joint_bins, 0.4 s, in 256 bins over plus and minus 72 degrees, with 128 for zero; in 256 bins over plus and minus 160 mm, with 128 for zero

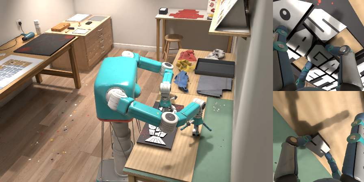R joints 70 36 -67 76 77 -87 -37, 530 -168 34, -1 -1 -100, 1 100 -1, 50, tips 0 -32 123, 94 0 111, 0 31 123, -95 0 110. L joints 72 19 -72 106 -109 95 84, 333 2 50, 1 1 -100, 97 -25 1, 48, tips 0 30 123, 87 0 115, 0 -31 123, -87 0 116. Torso joints 420. Base. Camera 271 -1515 1212, -8 84 -54, 100 6 -4

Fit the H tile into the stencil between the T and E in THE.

128 128 128 128 128 128 128 69 128 130 128 125 128 130 128 127 128 132 128 131 128 128 128 128 128 128 128 68 128 128 128 128 128 128 128 128 128 128 128 128 128 128 128 128
